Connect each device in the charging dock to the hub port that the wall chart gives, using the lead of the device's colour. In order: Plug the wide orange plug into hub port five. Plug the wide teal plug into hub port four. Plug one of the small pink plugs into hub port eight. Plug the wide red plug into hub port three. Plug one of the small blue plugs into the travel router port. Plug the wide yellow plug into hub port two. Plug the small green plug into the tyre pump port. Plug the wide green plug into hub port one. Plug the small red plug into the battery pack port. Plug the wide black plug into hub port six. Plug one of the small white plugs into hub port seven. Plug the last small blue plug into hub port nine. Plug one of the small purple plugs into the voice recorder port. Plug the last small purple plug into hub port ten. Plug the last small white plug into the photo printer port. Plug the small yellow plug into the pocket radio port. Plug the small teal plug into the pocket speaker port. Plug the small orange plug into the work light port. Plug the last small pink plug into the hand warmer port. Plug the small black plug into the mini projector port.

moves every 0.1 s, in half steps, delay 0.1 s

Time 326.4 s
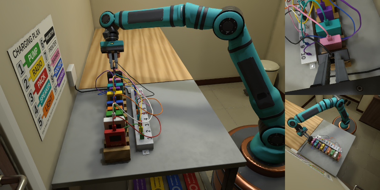C532 R461615495506581441401500489011

R502514496
hold
R502502498
hold
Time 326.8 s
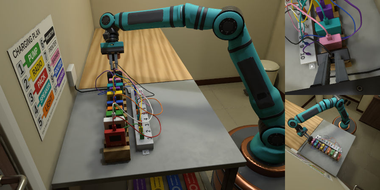C532 R461616495506581442401500489011

hold
R502500498
hold
hold
R502496498
R502496498500500500500
hold
hold
R502496498500500500511
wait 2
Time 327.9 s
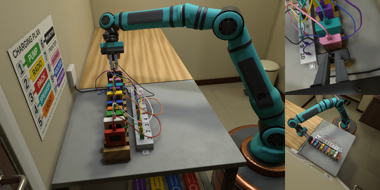C532 R461616495507581442401500489022

hold
R502496500
R502490504
R501478512
R500456522502500502500
R507434525503496506500
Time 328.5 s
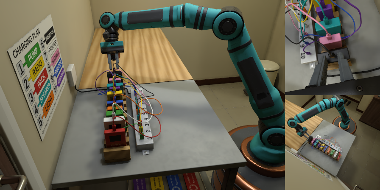C532 R460615496507581442401500489022

R521414514504492517500
R543406493509482529503
R571410462514472546500
R594424439522462560500
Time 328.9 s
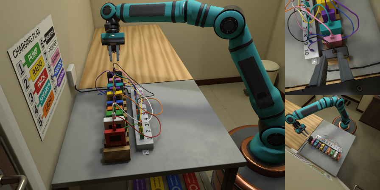C532 R464603498502583444402491484025

R608450423527454570500
R616470418533450572500
R619490416538448574500
R624502413542448573500
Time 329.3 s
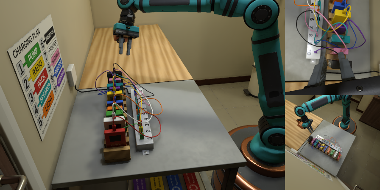C532 R480595486483587454417462458025

R627508409546446573500
R630510408551446571540
R631510407559446569540
R632508406562446568540
